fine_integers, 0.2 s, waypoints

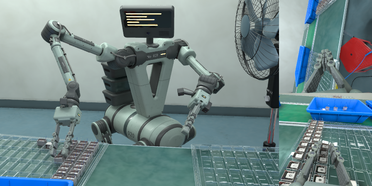R 464 -724 43, 59 -56 -58, -75 -65 -14, 29. L 656 -324 70, 31 -81 -50, -69 17 -71, 0. Camera 1359 -1088 555, -74 59 -32, 62 78 -1
46427,-72407,4300,23051,-11567,12728,2929,65570,-32425,6967,12398,-23108,14962,0

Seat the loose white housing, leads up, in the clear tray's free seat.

46423,-72407,4364,23051,-11560,12724,4429,65561,-32434,6967,12397,-23108,14964,41
